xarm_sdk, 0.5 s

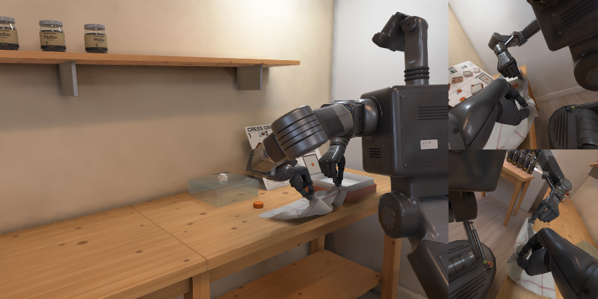R 229 146 806, -23 -6 -97, -53 85 8, 0, tips 15 40 123, 17 54 124, 6 45 63, -10 43 56, -22 42 51. L 134 290 802, -5 -51 -86, -59 71 -38, 0, tips 15 -38 124, 16 -53 125, 7 -44 67, -10 -41 60, -21 -40 54. Base. Camera -889 727 1156, 97 -15 -18, -16 -99 -2
right.set_servo_cartesian([228.9, 146.5, 805.9, 175.6, -13.3, -147.0])
right.set_gripper_position(0)
right.move_thumb(15.2, 40.4, 123.1)
right.move_index(16.6, 54.1, 123.9)
right.move_middle(6.4, 45.2, 62.7)
right.move_ring(-10.4, 43.2, 55.8)
right.move_little(-21.9, 41.8, 51.2)
left.set_servo_cartesian([134.5, 289.7, 801.8, -155.9, -19.5, -148.9])
left.set_gripper_position(0)
left.move_thumb(14.9, -38.2, 124.4)
left.move_index(16.5, -52.6, 125.4)
left.move_middle(6.5, -44.3, 67.5)
left.move_ring(-10.1, -41.1, 59.9)
left.move_little(-21.2, -40.0, 54.4)
base.move(0.0, 0.0, 0.0)

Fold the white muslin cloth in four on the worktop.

right.set_servo_cartesian([182.5, 115.8, 760.0, 167.7, -22.7, -144.8])
right.move_thumb(15.7, 47.2, 120.8)
right.move_index(17.5, 48.1, 121.7)
right.move_middle(6.3, 44.4, 63.4)
right.move_ring(-10.7, 43.5, 55.5)
right.move_little(-21.4, 41.7, 51.2)
left.set_servo_cartesian([90.1, 259.6, 756.6, -152.4, -19.7, -149.9])
left.move_thumb(15.8, -42.7, 123.2)
left.move_index(17.5, -47.6, 123.4)
left.move_middle(6.5, -44.3, 67.6)
left.move_ring(-10.3, -41.1, 59.8)
left.move_little(-20.8, -40.0, 54.5)
